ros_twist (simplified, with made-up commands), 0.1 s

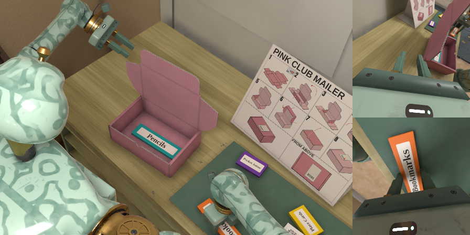R 356 -277 22, 1 0 -100, 96 -29 0, 46. L 611 282 181, 23 -83 -51, -96 -27 0, 30. Base. Camera -123 -482 1118, 50 38 -78, 61 -79 0

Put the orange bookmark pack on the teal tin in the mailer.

right_twist: {linear: {x: 0.005, y: -0.001, z: 0.134}, angular: {x: 0.00, y: 0.00, z: 0.00}}
right_gripper: {position: 0.044}
left_twist: {linear: {x: 0.000, y: 0.000, z: 0.000}, angular: {x: 0.00, y: 0.00, z: 0.00}}
left_gripper: {position: 0.030}
cmd_vel: {linear: {x: 0.000, y: 0.000}, angular: {z: 0.00}}
